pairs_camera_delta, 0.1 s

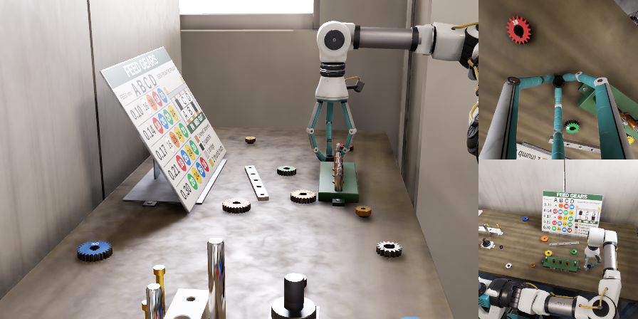R 226 -7 1515, 1 96 28, -8 28 -96, 21, tips 0 -16 198, 15 9 199, -15 9 199. Base. Camera 1324, -1 -96 -28

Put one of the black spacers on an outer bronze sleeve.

position x=-1 y=-27 z=-10 rotation rx=+0.8 ry=-0.4 rz=+0.4 grip=-14 thumb thumb_x=+0 thumb_y=+9 thumb_z=-3 index index_x=-13 index_y=-8 index_z=-5 middle middle_x=+13 middle_y=-8 middle_z=-5 | base forward=+0 left=+0 turn_left=+0.0
